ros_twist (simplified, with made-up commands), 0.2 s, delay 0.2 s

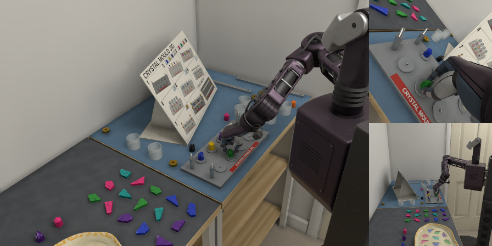R 367 88 37, 0 0 -100, 70 72 0, 5, tips 13 27 105, 14 51 105, 5 38 53, -8 36 47, -18 35 43. Base. Camera -375 555 759, 76 -32 -57, -42 -90 -6

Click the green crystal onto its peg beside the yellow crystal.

twist: {linear: {x: 0.002, y: 0.001, z: -0.002}, angular: {x: 0.00, y: 0.00, z: 0.00}}
gripper: {position: 0.000}
thumb: {thumb_x: 0.008, thumb_y: -0.001, thumb_z: 0.001}
index: {index_x: 0.000, index_y: 0.000, index_z: 0.000}
middle: {middle_x: 0.000, middle_y: 0.000, middle_z: 0.000}
ring: {ring_x: 0.000, ring_y: 0.000, ring_z: 0.000}
little: {little_x: 0.000, little_y: 0.000, little_z: 0.000}
cmd_vel: {linear: {x: 0.000, y: 0.000}, angular: {z: 0.00}}
